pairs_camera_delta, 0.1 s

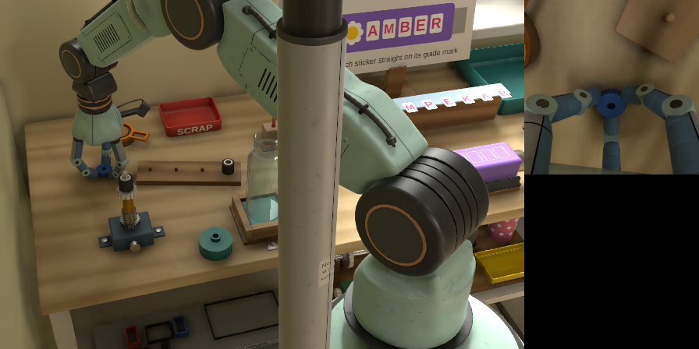R -305 -11 1317, -5 75 66, -2 66 -75, 24, tips 0 -21 146, 18 10 146, -17 9 146. Base. Camera 889, 5 -75 -66

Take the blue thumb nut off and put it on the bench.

position x=+0 y=+0 z=-1 rotation rx=+0.1 ry=-0.1 rz=+0.0 grip=-15 thumb thumb_x=+0 thumb_y=+6 thumb_z=-2 index index_x=-7 index_y=-4 index_z=-3 middle middle_x=+7 middle_y=-4 middle_z=-3 | base forward=+0 left=+0 turn_left=+0.0
